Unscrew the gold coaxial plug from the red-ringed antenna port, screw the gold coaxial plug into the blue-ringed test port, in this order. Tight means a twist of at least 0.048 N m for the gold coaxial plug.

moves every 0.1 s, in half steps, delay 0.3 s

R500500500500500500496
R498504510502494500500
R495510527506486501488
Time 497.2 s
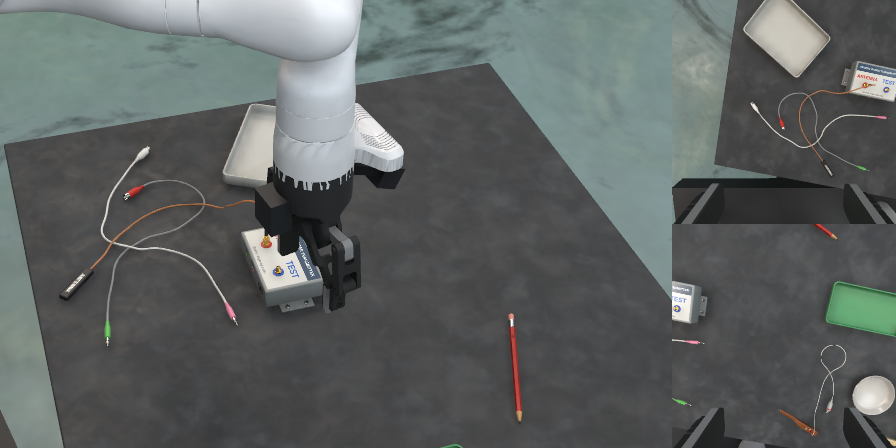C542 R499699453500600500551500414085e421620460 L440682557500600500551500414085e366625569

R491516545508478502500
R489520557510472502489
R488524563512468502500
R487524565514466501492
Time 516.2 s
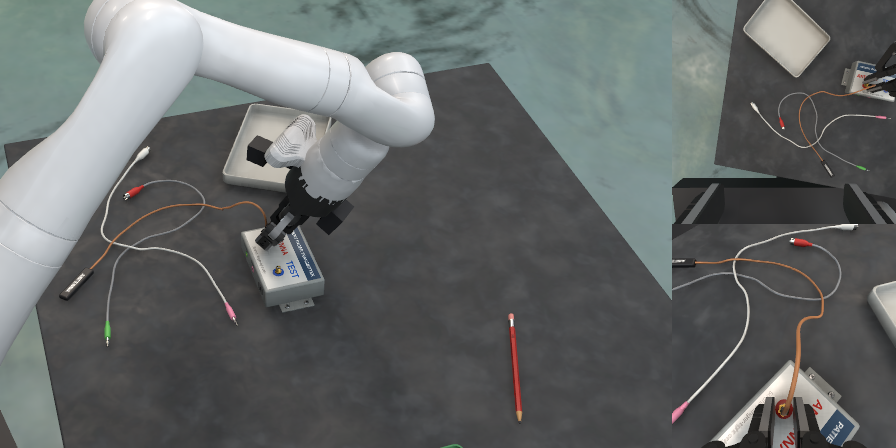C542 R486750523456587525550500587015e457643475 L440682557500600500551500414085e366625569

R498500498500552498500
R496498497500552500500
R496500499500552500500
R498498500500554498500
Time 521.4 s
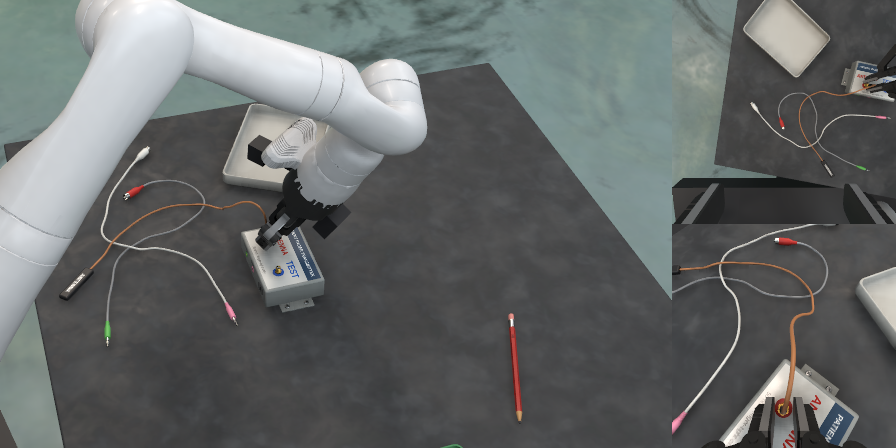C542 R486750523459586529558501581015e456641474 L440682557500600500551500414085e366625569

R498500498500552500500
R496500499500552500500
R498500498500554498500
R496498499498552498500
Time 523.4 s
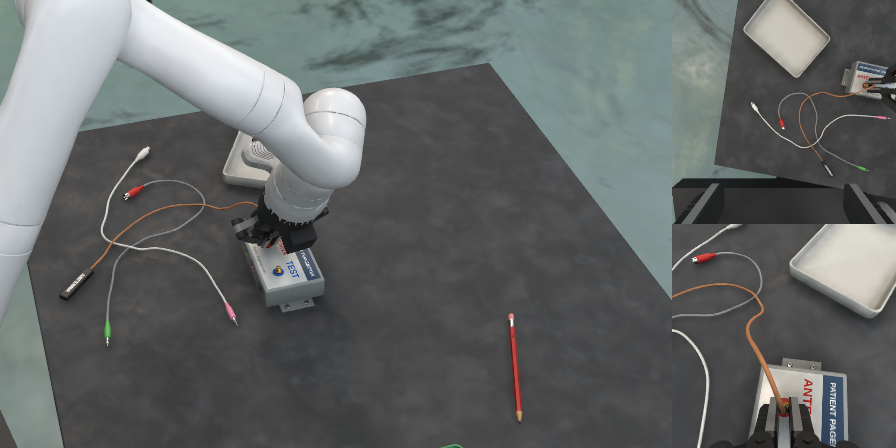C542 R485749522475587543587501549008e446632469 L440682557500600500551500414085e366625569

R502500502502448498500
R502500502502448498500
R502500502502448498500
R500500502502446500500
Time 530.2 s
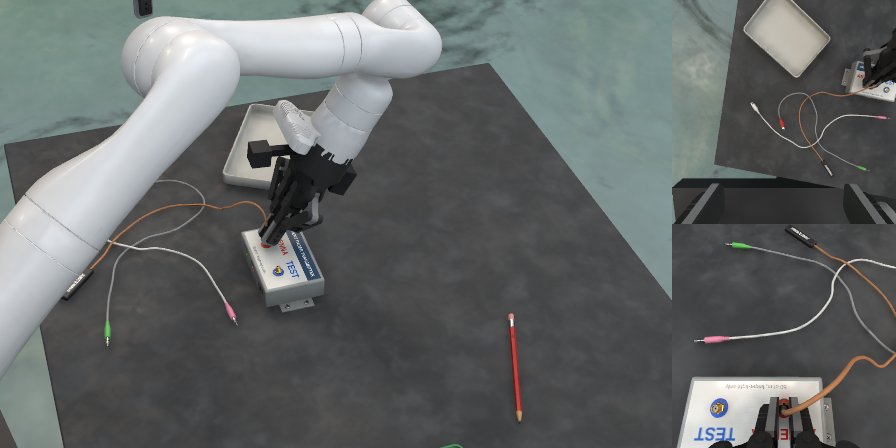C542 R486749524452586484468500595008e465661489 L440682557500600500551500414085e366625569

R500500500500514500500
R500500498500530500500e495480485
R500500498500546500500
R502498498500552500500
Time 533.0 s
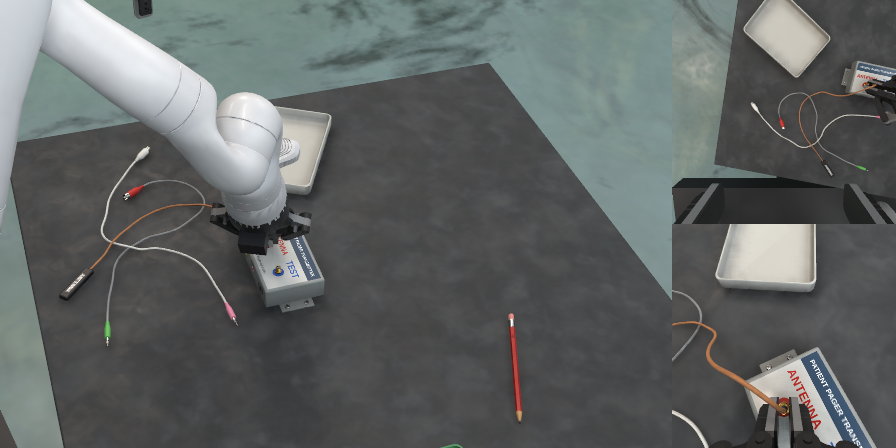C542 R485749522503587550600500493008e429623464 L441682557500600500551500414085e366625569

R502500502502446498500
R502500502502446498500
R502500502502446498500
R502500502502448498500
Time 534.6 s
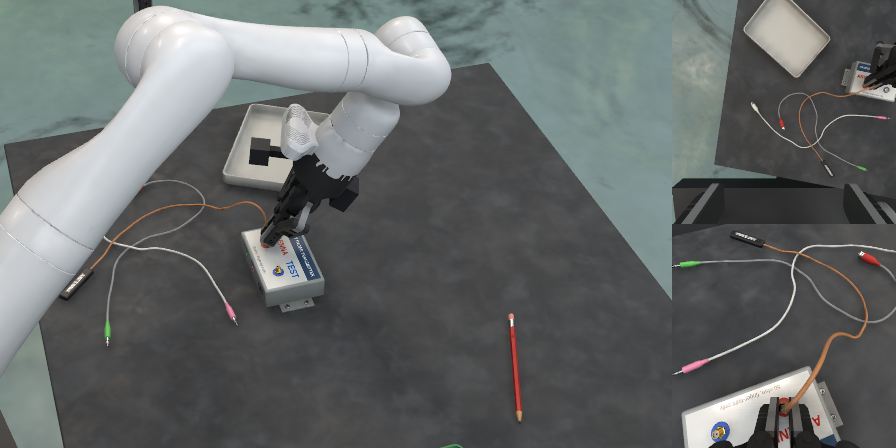C542 R486749524450586497496501600007e464655483 L441682557500600500551500414085e366625569

hold
hold
hold
R500500500500502500507
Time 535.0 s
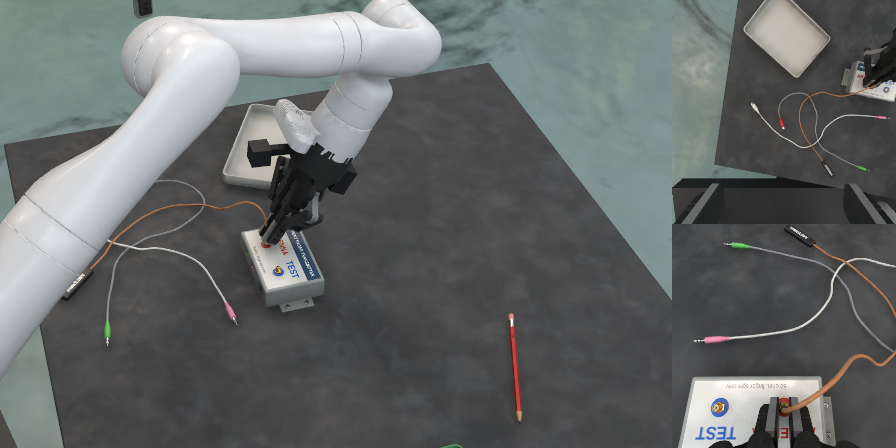C542 R486749524453587484468500595007e465661489 L441682557500600500551500414085e366625569

R500500500500504500500
R500500500500510500500e496496499
R500500498500516500500
R498500500500530500500
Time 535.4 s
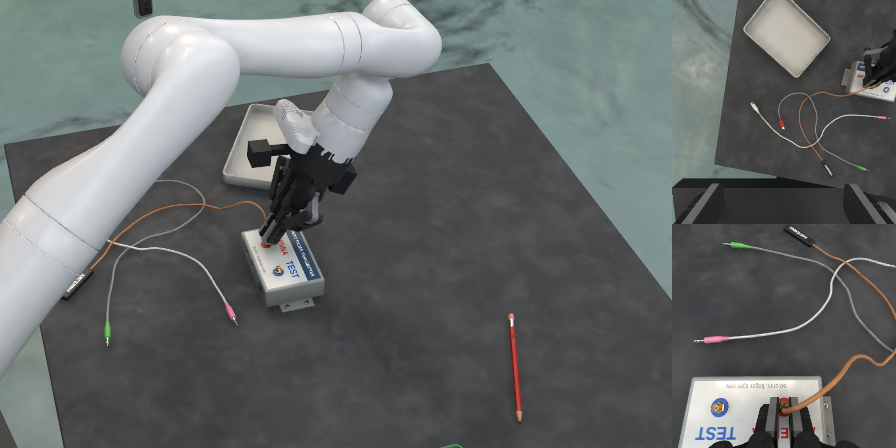C542 R486749524453587484469500595007e465661489 L440682557500600500551500414085e366625569

R500500498500544500500
R503500496502552500500
R501500496502554500500
R501498496500554500500
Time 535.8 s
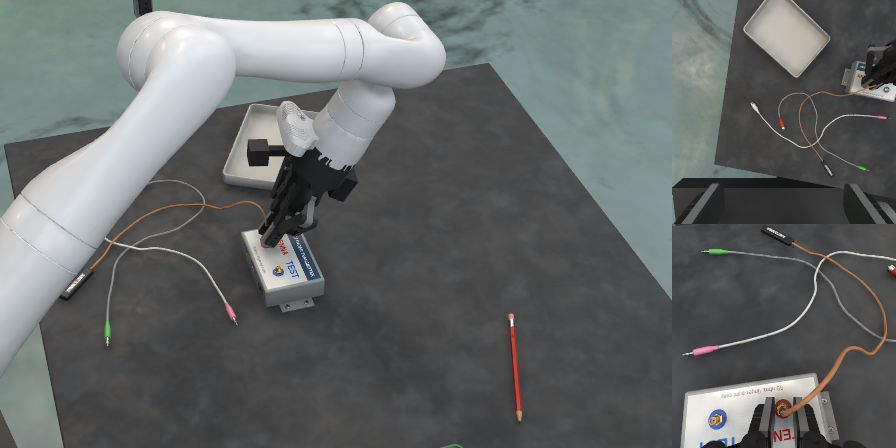C542 R486749524450587495491501600015e464657485 L440682557500600500551500414085e366625569

R500498498500552500500
R498498498500552500500
R499498496500552498500
R498498498500552498500
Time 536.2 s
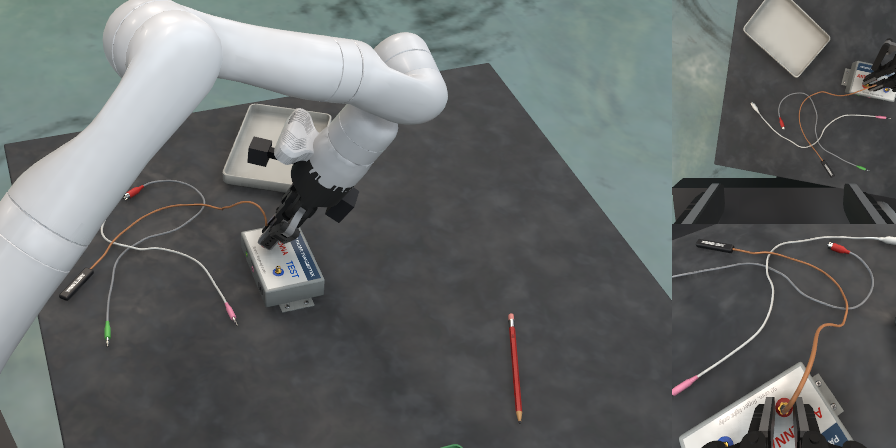C542 R486749524452586515531501595015e461648478 L440682557500600500551500414085e366625569

R498500498500552500500
R498500498500552500500
R498498498500554498500
R496498499500552498500
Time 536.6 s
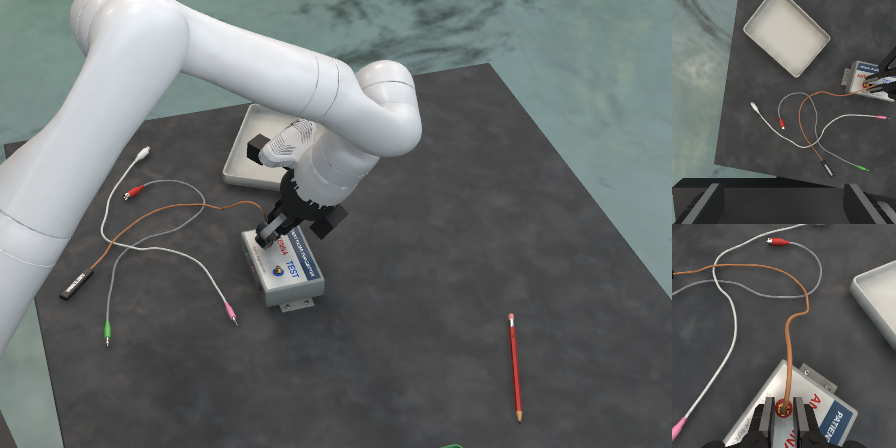C542 R486749523460587531562501578015e456641473 L440682557500600500551500414085e366625569

R496500497500552500500
R498500498500552500500e447470488
R498498500500552498500
R496498501500552498500
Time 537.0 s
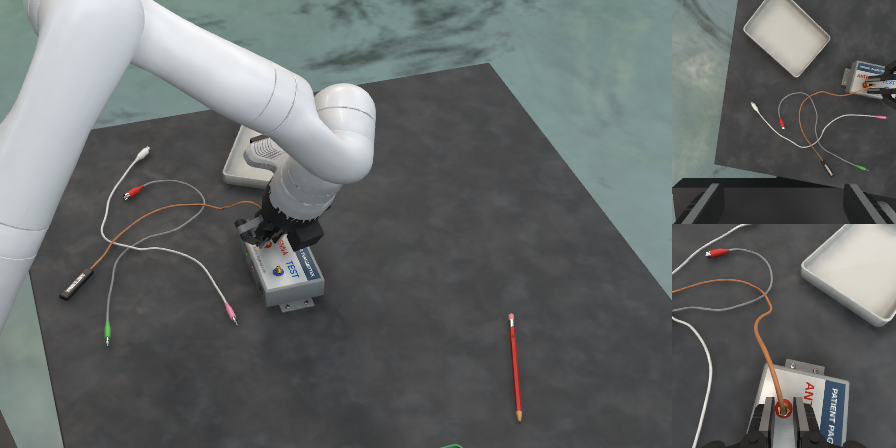C542 R485750523478587545590501543015e445631467 L440682557500600500551500414085e366625569

R496500499500552500492
R496500499498552500500
R496500499498548498500
R498498500500528498500
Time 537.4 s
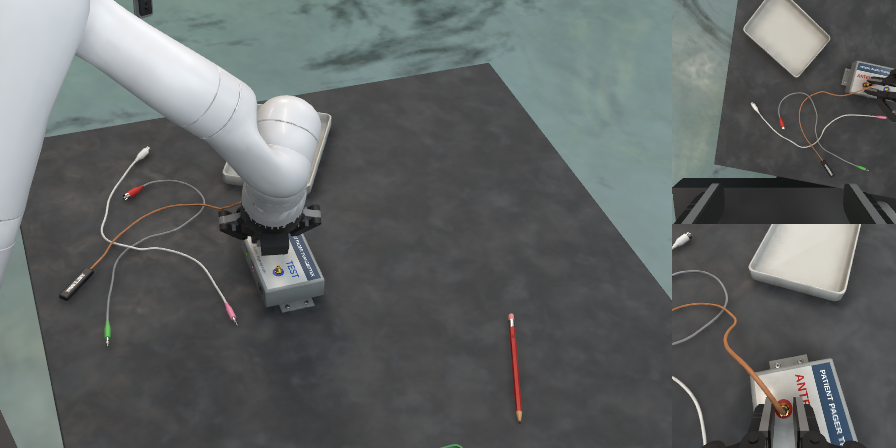C542 R485749522495586550600500509015e436626465 L440682557500600500551500414085e366625569

R500498500500504500500
R502498500500476500500
R502498500500456500497
R504498501500448500500
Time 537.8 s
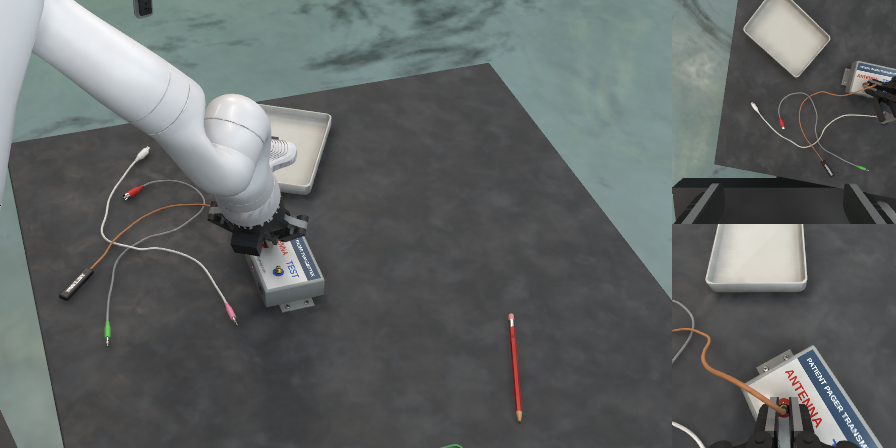C542 R484750522509586549598500482008e427623463 L441682557500600500551500414085e366625569

R502498502500446498500
R502498502500446498500
R502498502502448498500
R502498502502448498500
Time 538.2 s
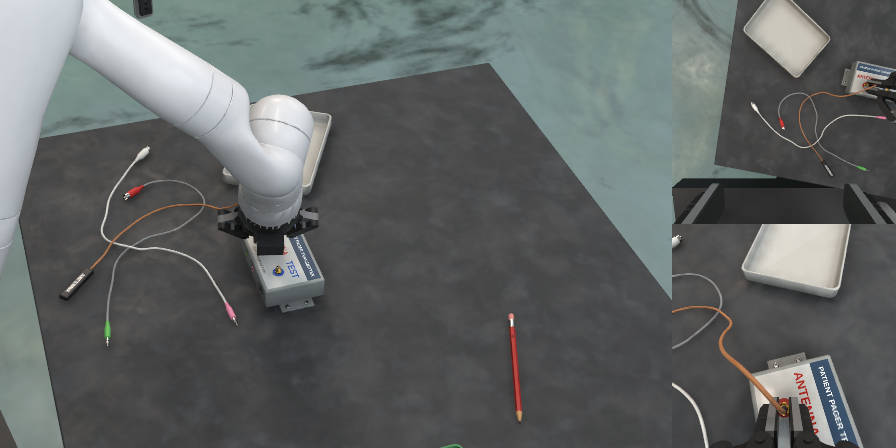C542 R485749522492587549599501514008e435626465 L441682557500600500551500414085e366625569

R502498502502446498500
R502498502502446498500
R502498502502448498500
R502498502502448498500
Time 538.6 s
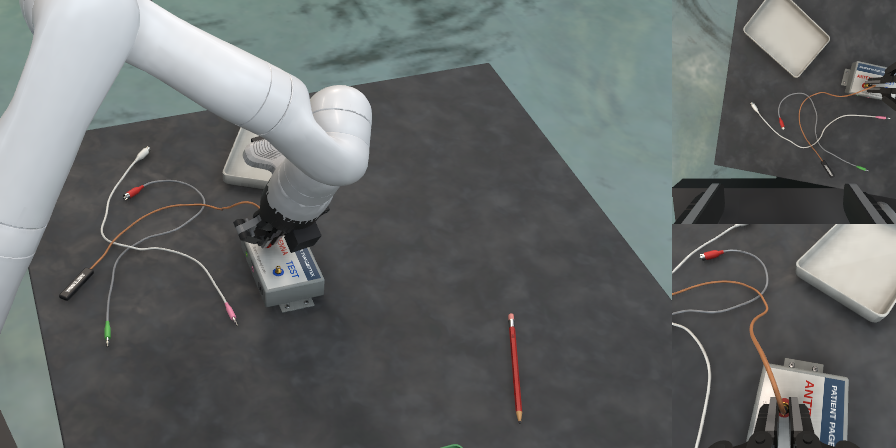C542 R485749523473587542585501553008e446632468 L441682557500600500551500414085e366625569

R502498502502448498500
R502498502502448498500
R502498502502446498500
R502498502502446500500
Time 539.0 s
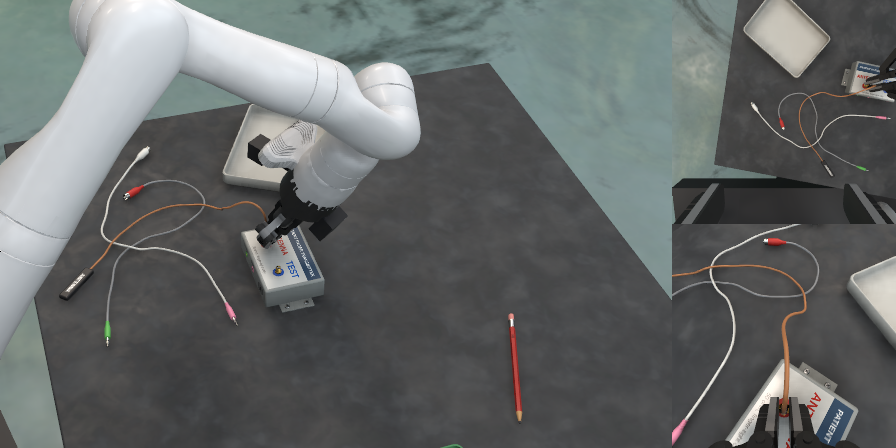C542 R486749523458587527556501583008e456640473 L441682557500600500551500414085e366625569

R502498502502448500500
R500498502502448498500e509538536
R500498502502448498500
R500498502500446500500
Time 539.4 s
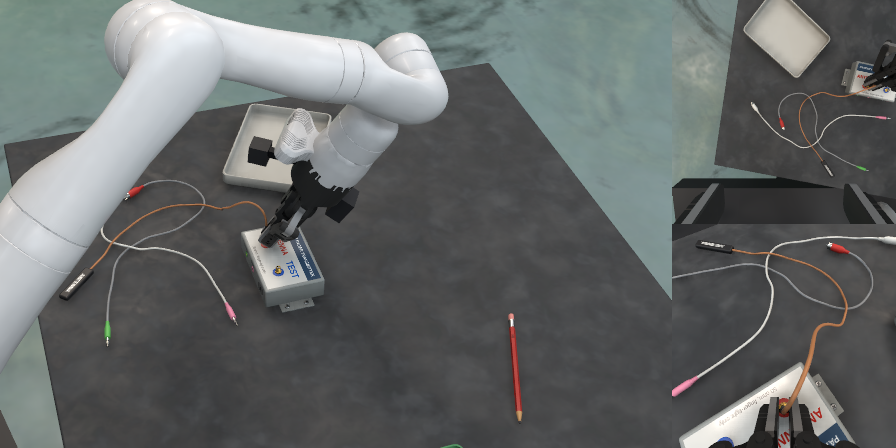C542 R486749524450586505512501599008e464652481 L441682557500600500551500414085e366625569

R500498502500450500500
R500498502502470500500
hold
hold
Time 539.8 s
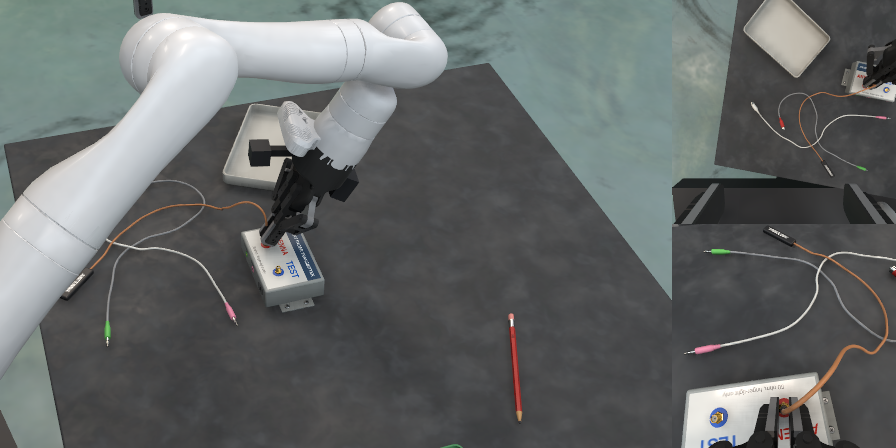C542 R486749524451586487476501597008e465659487 L441682557500600500551500414085e366625569

hold
R500498500500504500507
R500498500500506500500
R500498500500508500500
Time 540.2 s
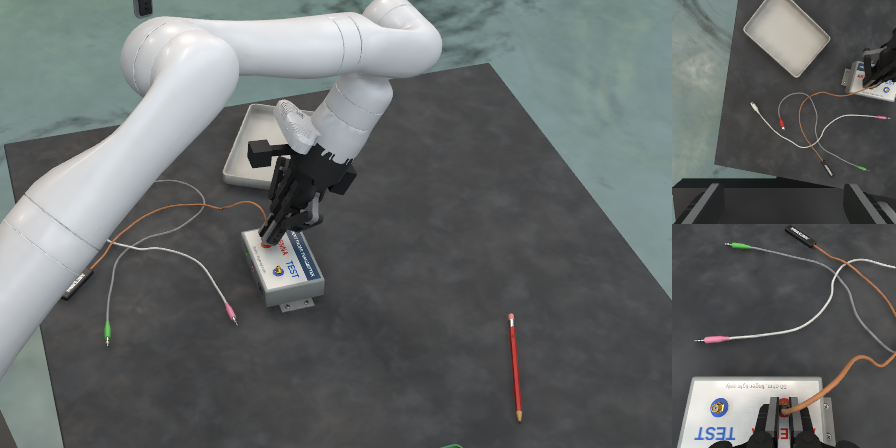C542 R486749524452586484468500595008e465662490 L440682557500600500551500414085e366625569

R500498500500514500500
R500502498500530500500
R501504496500546500500
R503500496500552500500
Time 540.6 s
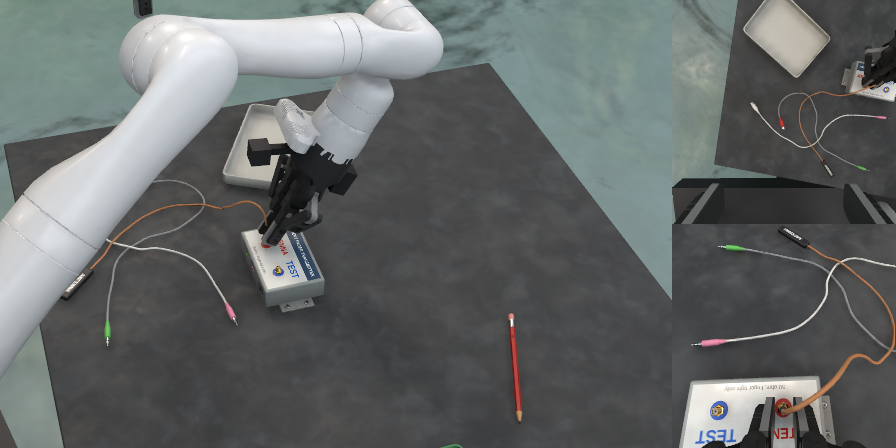C542 R486749525452587486473500596015e464661489 L440682557500600500551500414085e366625569

R500500498500552500500
R501500496500554500500
R499498496502554498500
R498498498502552498500
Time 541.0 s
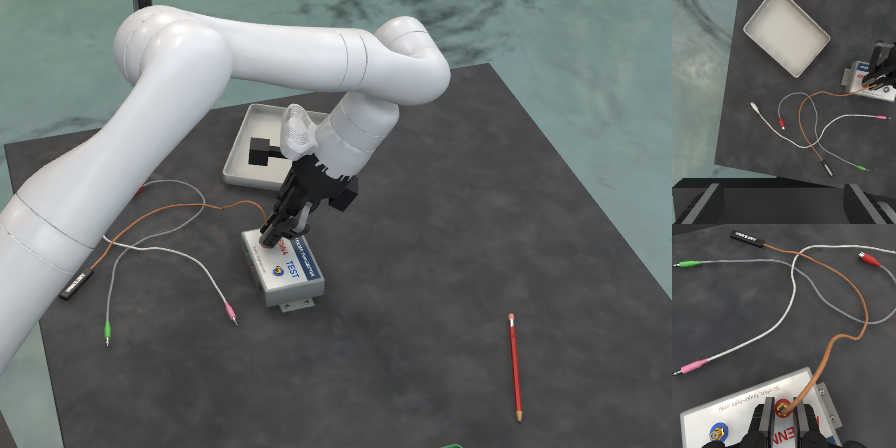C542 R486749524450586502506501600015e464655483 L440682557500600500551500414085e366625569

R498498498500552500500
R501500496500554500500
R499500496500552500500
R498498498500552498500
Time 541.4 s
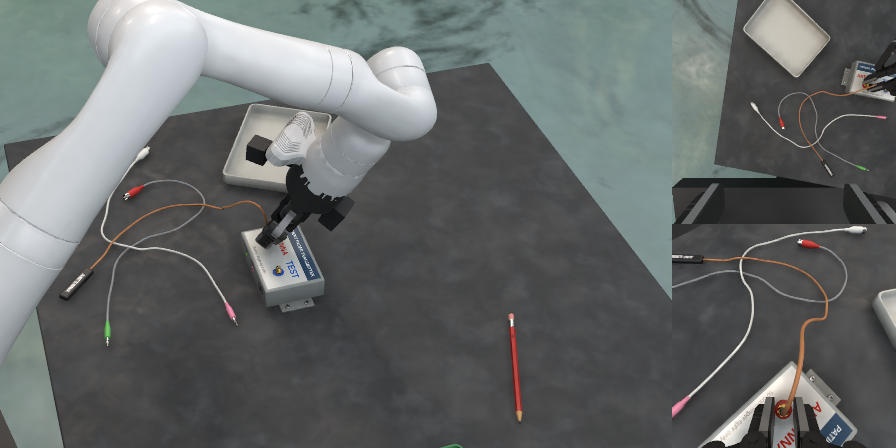C542 R486749523455587522545500589015e459645476 L440682557500600500551500414085e366625569

R498498500500552498500
R498498500500552500500
R496500497500552500500
R496500499500552498500
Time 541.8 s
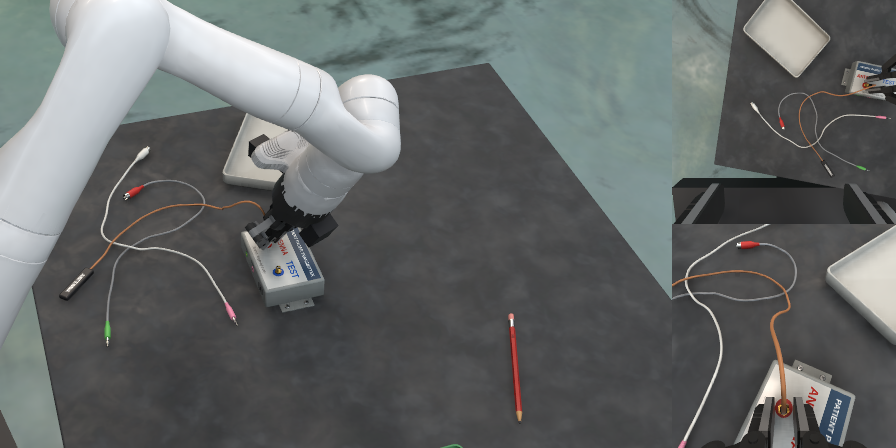C542 R486749523470586540580500560015e450634469 L440682557500600500551500414085e366625569

R498498498500554498500
R496498499500552500500
R496498499498552500492e442476495
R496500501498552500500
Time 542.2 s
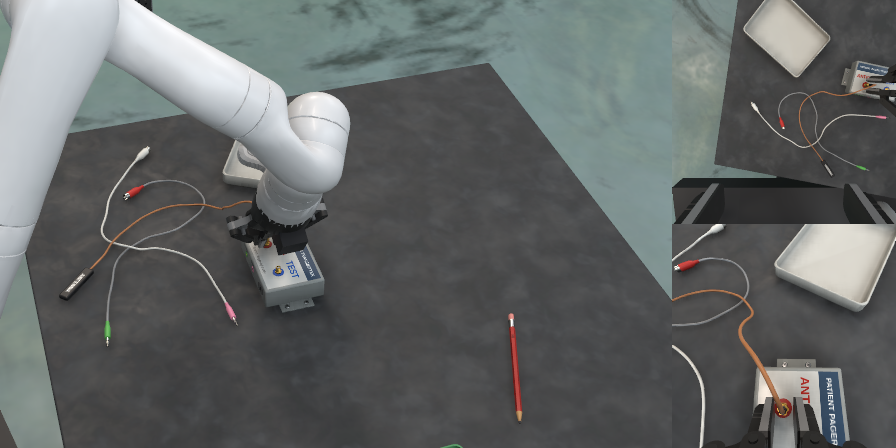C542 R485750522488586549597500524015e440627465 L440682557500600500551500414085e366625569

R496500501500548498500
R500500498500528498500
R500500500498502500500
R500500500498476500500
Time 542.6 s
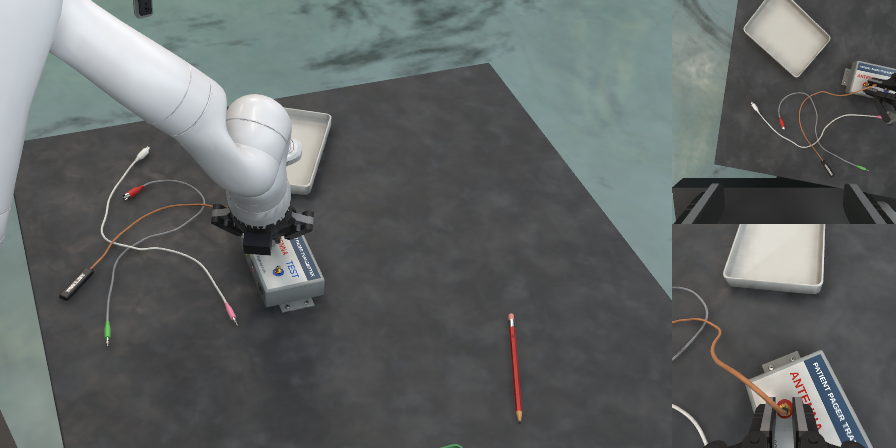C542 R484749523505586550599501489009e431624464 L441682557500600500551500414085e366625569

R502500500500458500497
R502500500500448500500
R502500500500446500500
R502500500500446498500
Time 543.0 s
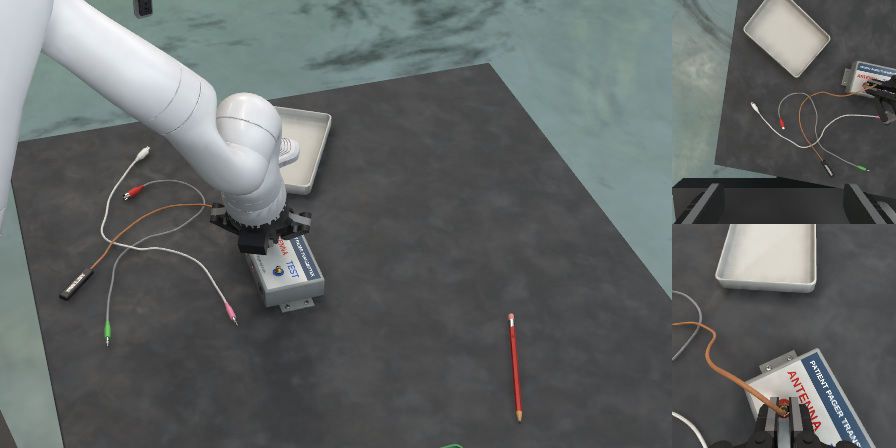C542 R485749522501587550600500498008e432624464 L441682557500600500551500414085e366625569

R502500500502446498500
R502500500502448498500
R502500500500448498500
R502500500500446498500
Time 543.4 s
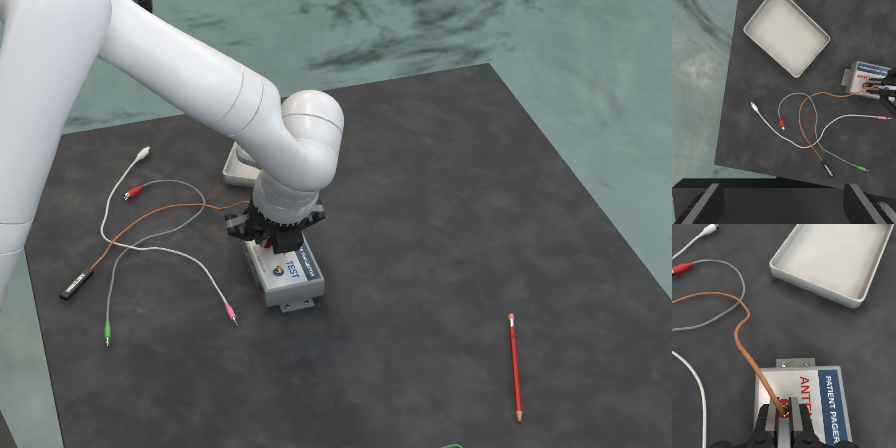C542 R485749523480587546592501539008e444630467 L440682557500600500551500414085e366625569

R502500500502446498500
R502500502502448498500
R502500502502448498500
R502500502502448498500
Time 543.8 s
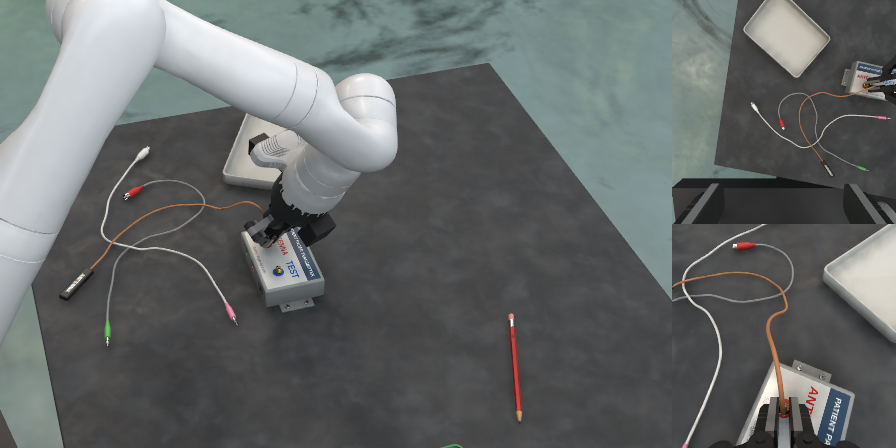C542 R486749523463587533568501574008e454638471 L441682557500600500551500414085e366625569

R502500502502448498500
R502500502500446500500
R502500502500446500500
R502500502502448498500
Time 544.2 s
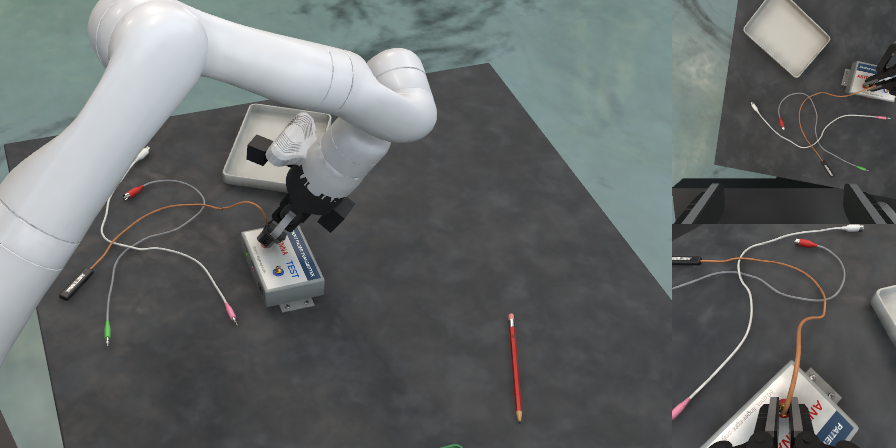C542 R486749523453586518538501593008e459645475 L440682557500600500551500414085e366625569

R502500502504448499500
R502500502502446498500
R500500502502450500500
R502500502502470500500
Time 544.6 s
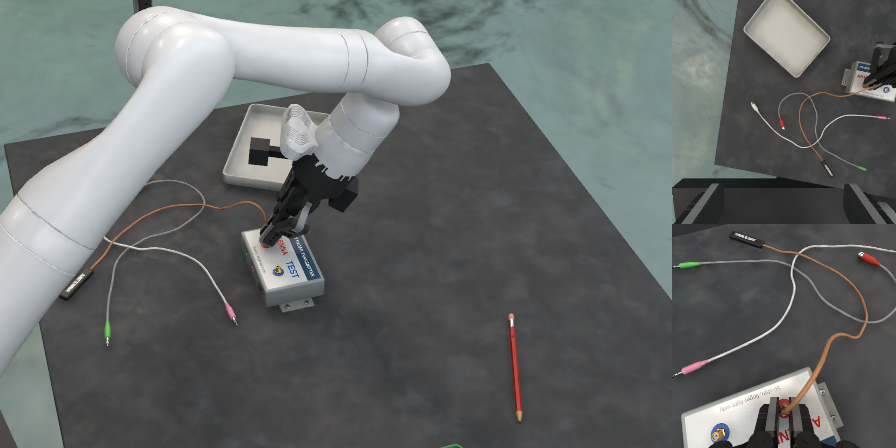C542 R486749524450586495491501600008e465657484 L440682557500600500551500414085e366625569

hold
hold
hold
R500500500500504498507
